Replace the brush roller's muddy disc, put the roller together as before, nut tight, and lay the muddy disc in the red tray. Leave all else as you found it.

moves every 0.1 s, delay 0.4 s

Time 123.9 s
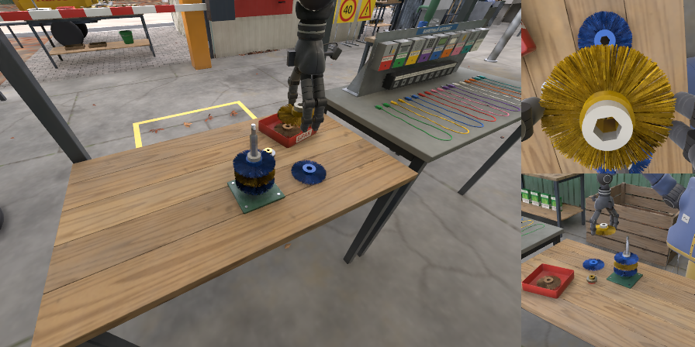C543 R532564390500600500522500403119t500428677i515570678m485570678e619457326

R457499479
R468507484
R481510491e490504508
R492506495
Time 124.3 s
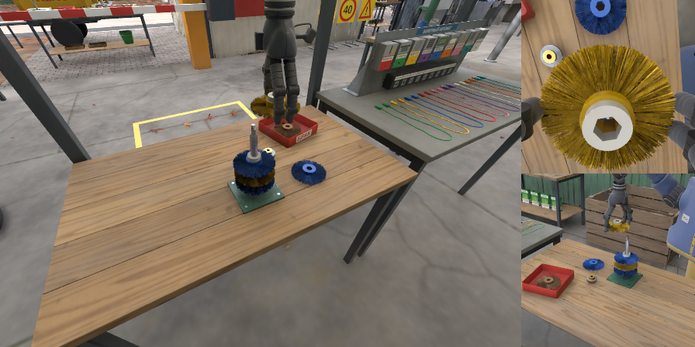C543 R513553382500600501522500403119t500428677i515570678m485570678e607450325

hold
hold
hold
R498505498
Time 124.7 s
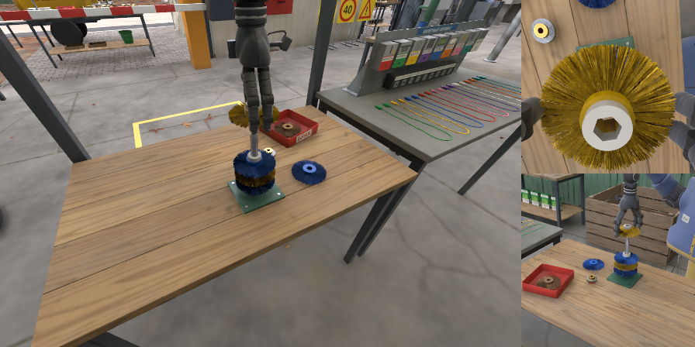C543 R499556375501600500522500403119t500428677i515570678m485570678e598450329

R498512496
R499518497
R500520499
R500521499
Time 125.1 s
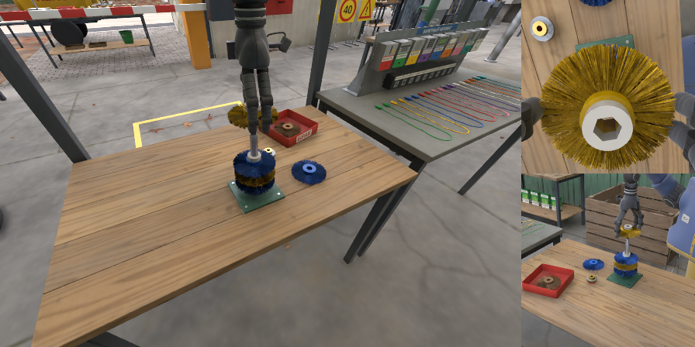C543 R499556375500600500523500403119t500428677i515570678m485570678e598450329

R499521499
R499522498e500511511
R499523499e499511511
R499528499e500515514
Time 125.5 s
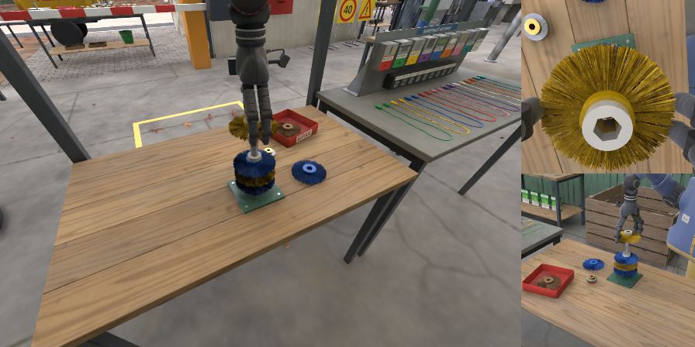C543 R499565374500600500522500403119t500428677i515570678m485570678e599454333

R499532499e500518515
R499526499
R499516499
R499506498
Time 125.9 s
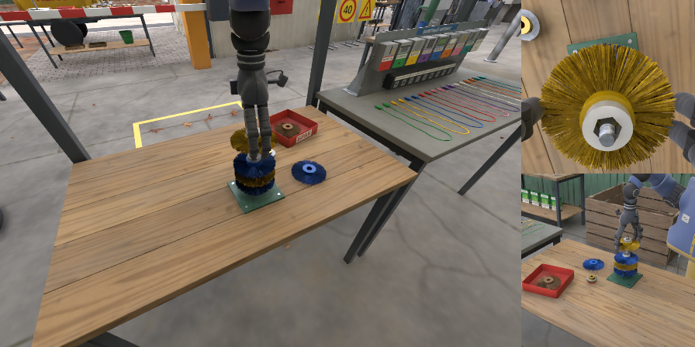C543 R499576374500600500522500403119t500428677i515570678m485570678e599459337

hold
R499500499
hold
hold
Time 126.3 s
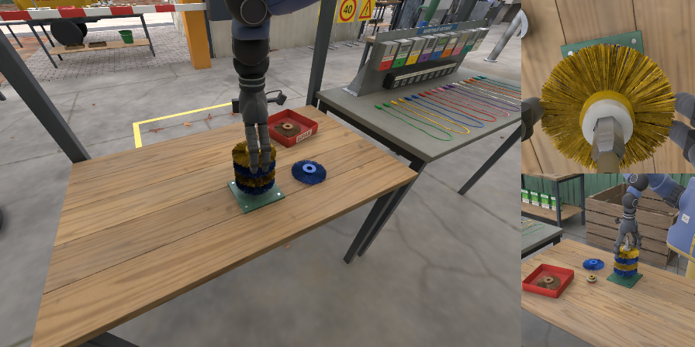C543 R499586374500600500522500403119t500428677i515570678m485570678e598464342

Rt500515501i500488501m500488501
Rt500502500i500498500m500498500
Rt500499500i500501500m500501500
Rt500498500i500502500m500502500
Rt500497500i500503500m500503500
Rt500495500i500506500m500506500
Rt500492500i500509500m500509500
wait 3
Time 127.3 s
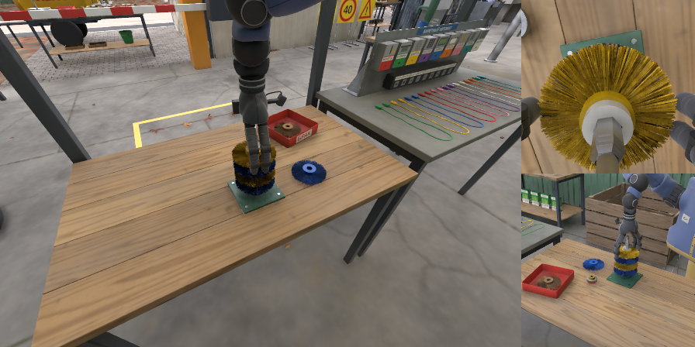C543 R499586374500600500522500403126t500425676i515573678m485573678e598465343

hold
hold
hold
hold
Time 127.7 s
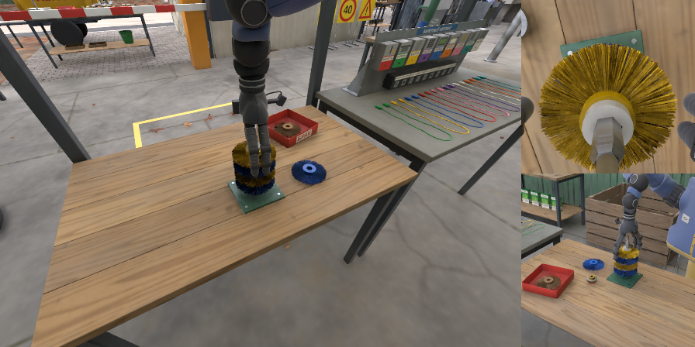C543 R499586374500600500522500403142t500417676i515582678m485581678e598465343

R499495499
R499487499
R501480500t500502500i500499500m500499500
R506478502
R516481507t500501500e512492489
R530488514e521497488
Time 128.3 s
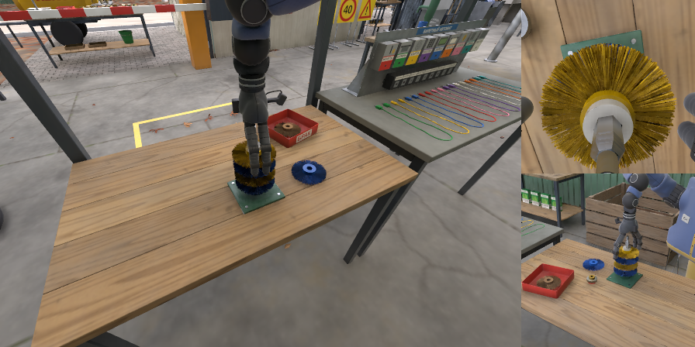C543 R499585374500600500523500403143t500416676i515582678m485582678e598464342

R541497519e529504491
R548508522e533511494
R548515522e532514496
R548522522e530518498
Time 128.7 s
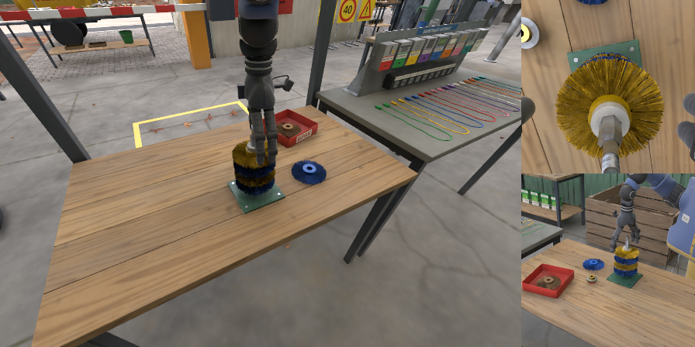C543 R503577376500600500522500403140t500418676i515581678m485581678e602461338

R545526521e527520500
R543532519e525522503
R538538517e522524506
R531542514e517526509
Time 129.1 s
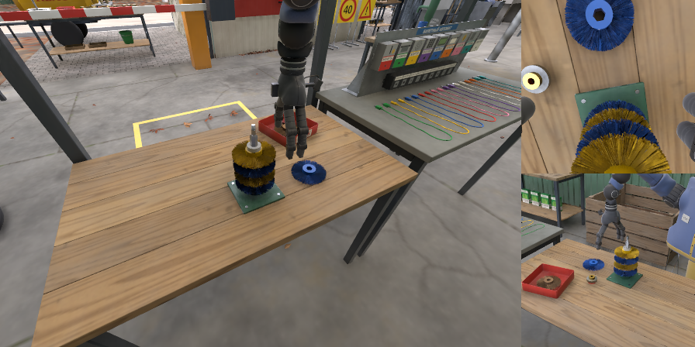C543 R522580385499600500523500403140t500418676i515581678m485581678e615464334

R521540509e513528511
R511531504e512531512
R503520501e510528511
R500508499e506517507
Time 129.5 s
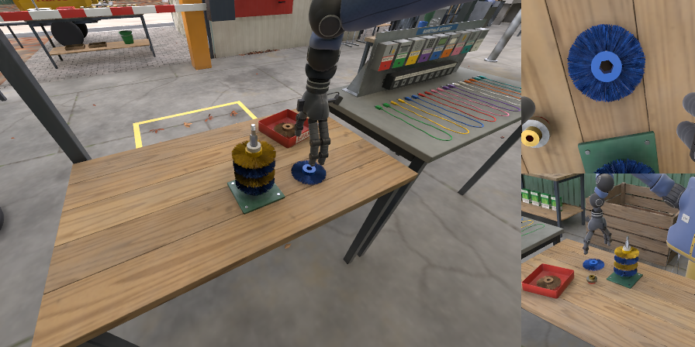C543 R543597395499600499523500403140t500418676i515581678m485581678e627473335

hold
hold
hold
hold
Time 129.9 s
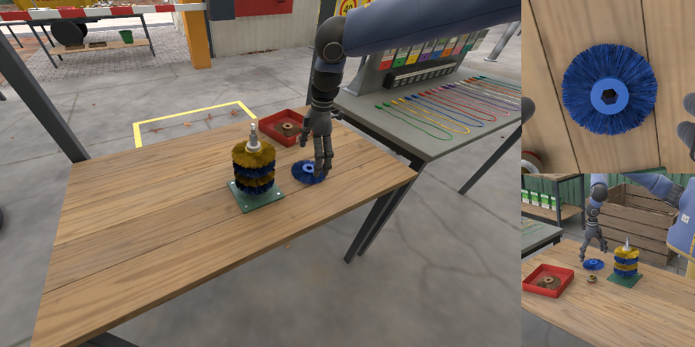C543 R547609397500600500523500403140t500418676i515581678m485581678e632484339

R499510500
R499520501
R499524501
R499522500t500503500i500497500m500497500
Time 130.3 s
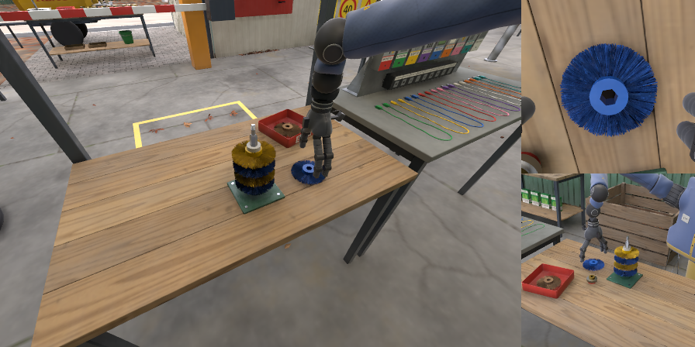C543 R548610397500600500522500403140t500418676i515581678m485581678e632486340

R499519499t500504501i500496501m500496501
R500514498t500502500i500498500m500498500e499508505
R500507498t500503501i500496501m500496501
R499501499t500500499i500499500m500500499
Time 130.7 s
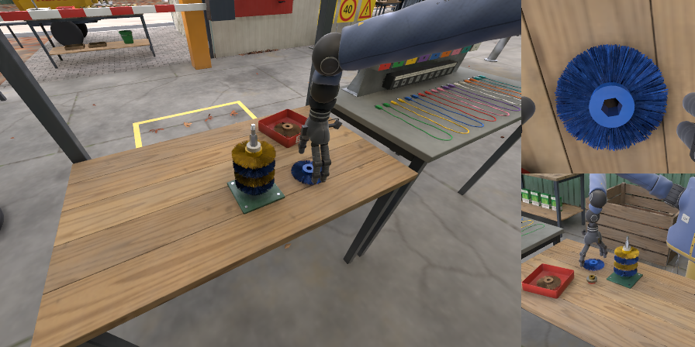C543 R547617398500600500522500403140t500418676i515581678m485581678e632490342

Rt500499500i500501500m500501500
Rt500502500i500497500m500497500
Rt500504500i500496500m500495500
Rt500505500
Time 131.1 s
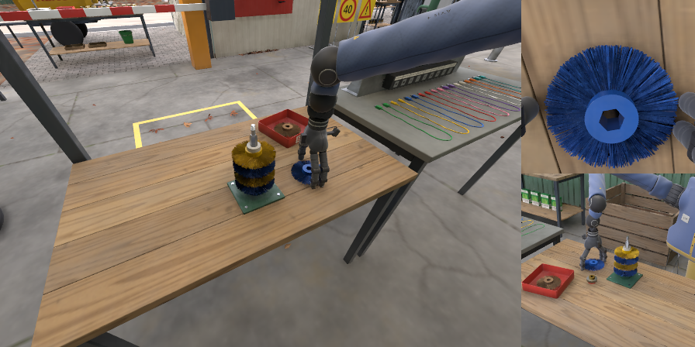C543 R548624397500600500522500403132t500422677i515576678m485576678e632493345

Ri500496500m500495500
Rt500502500i500496500m500495500
Rt500497500i500496500m500501500
Ri500501500m500501500
Rt500509501i500495501m500493501
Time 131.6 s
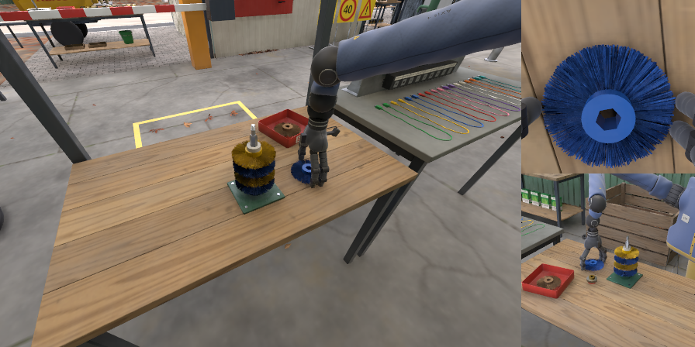C543 R548624398500600500522500403126t500425677i515574678m485573678e632493345

Rt500520502i500487502m500485502
Rt500526501i500481501m500480501
Rt500523501i500481501m500480501
Rt500524501i500480501m500479501
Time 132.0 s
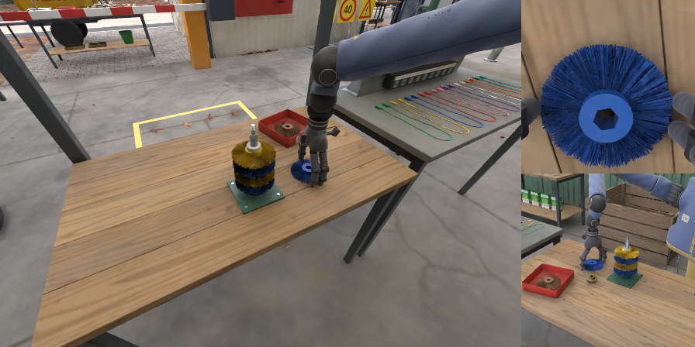C543 R548624398500600500522500403126t500423677i515571678m485572678e632493345

hold
Ri500481501
hold
R499497499
R499489499
R499478499
R499463499
R498451498e499476486
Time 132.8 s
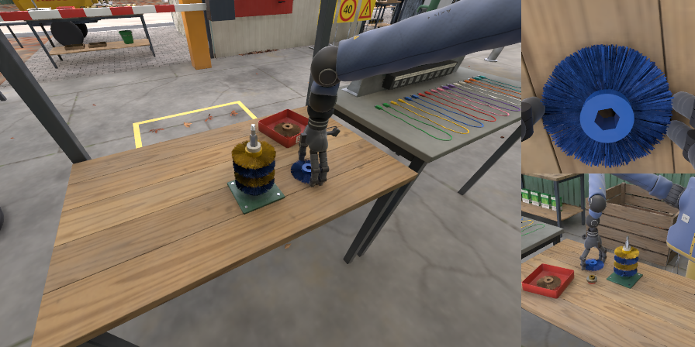C543 R548624398500600500522500403119t500428677i515570678m485569678e631493345

R495445498e496472485
R493443497e495473485
R492443496e494474486
R490445495e491475487
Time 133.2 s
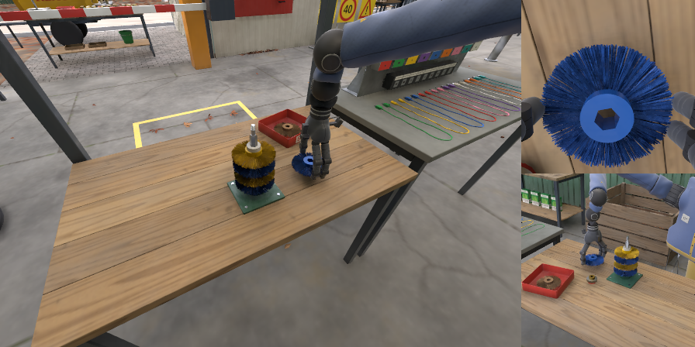C543 R547612397500600500522500403119t500428677i515570678m485569678e632489342

R485445493e488474488
R481446491e484472487
R476448489e476462482
R472452487e473463483
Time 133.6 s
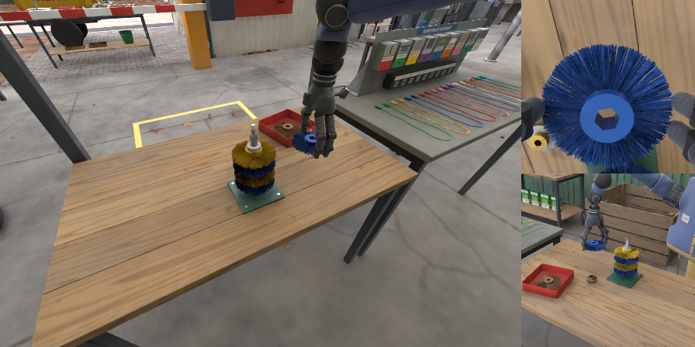C543 R545588396500600501522501403119t500428677i515570678m485569678e631476334

R465457484e473472490
R460466482e470474490
R456475480e466474490
R452484477e468482497
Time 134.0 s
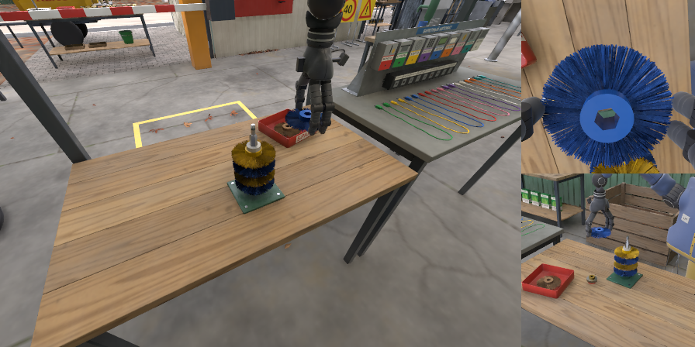C543 R538568393500600500522500403119t500428677i515570678m485569678e624462327

R450495476e472493507
R453504478e475500513
R462508482
R474508487
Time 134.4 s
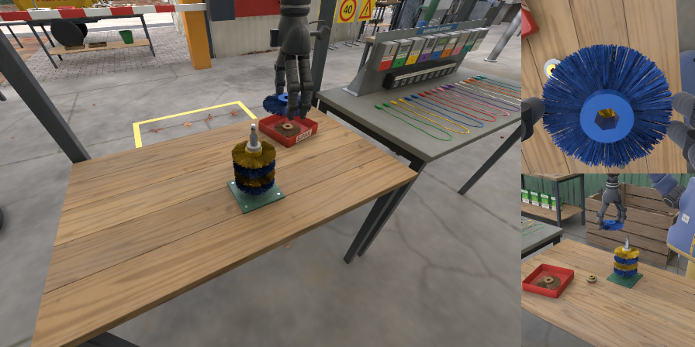C543 R519552384500600500522500403119t500428677i515570678m485569678e610448321

R488504493
R496500497
hold
hold
